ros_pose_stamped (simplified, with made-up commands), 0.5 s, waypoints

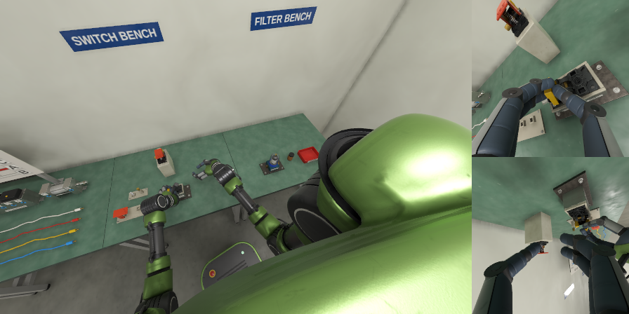R 580 -76 980, 54 61 -58, -74 67 1, 30, tips 0 -24 145, 12 23 147, -12 23 147. L 586 102 919, 80 1 -60, -47 -62 -63, 1, tips 0 11 145, 12 -3 145, -12 -11 147. Base. Camera 95 -37 1732, 50 -29 -82, -51 -86 0
right_pose: {position: {x: 0.5799, y: -0.0762, z: 0.9805}, orientation: {x: -0.359, y: 0.812, z: 0.189, w: 0.419}}
right_gripper: {position: 0.0296}
right_thumb: {thumb_x: 0.0000, thumb_y: -0.0236, thumb_z: 0.1454}
right_index: {index_x: 0.0115, index_y: 0.0230, index_z: 0.1468}
right_middle: {middle_x: -0.0115, middle_y: 0.0230, middle_z: 0.1468}
left_pose: {position: {x: 0.5860, y: 0.1020, z: 0.9193}, orientation: {x: -0.807, y: 0.389, z: -0.397, w: 0.200}}
left_gripper: {position: 0.0007}
left_thumb: {thumb_x: 0.0000, thumb_y: 0.0111, thumb_z: 0.1451}
left_index: {index_x: 0.0115, index_y: -0.0026, index_z: 0.1448}
left_middle: {middle_x: -0.0115, middle_y: -0.0109, middle_z: 0.1465}
base: {forward: 0.0000, left: 0.0000, turn_left: 0.000}

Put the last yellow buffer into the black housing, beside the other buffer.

right_pose: {position: {x: 0.5797, y: -0.0760, z: 0.9806}, orientation: {x: -0.359, y: 0.812, z: 0.189, w: 0.419}}
right_gripper: {position: 0.0301}
right_thumb: {thumb_x: 0.0000, thumb_y: -0.0237, thumb_z: 0.1455}
right_index: {index_x: 0.0115, index_y: 0.0229, index_z: 0.1469}
right_middle: {middle_x: -0.0115, middle_y: 0.0233, middle_z: 0.1470}
left_pose: {position: {x: 0.5864, y: 0.1012, z: 0.9144}, orientation: {x: -0.805, y: 0.359, z: -0.444, w: 0.163}}
left_gripper: {position: 0.0000}
left_thumb: {thumb_x: 0.0000, thumb_y: 0.0057, thumb_z: 0.1433}
left_index: {index_x: 0.0115, index_y: -0.0020, index_z: 0.1447}
left_middle: {middle_x: -0.0115, middle_y: -0.0010, middle_z: 0.1426}
base: {forward: -0.0001, left: -0.0001, turn_left: 0.000}
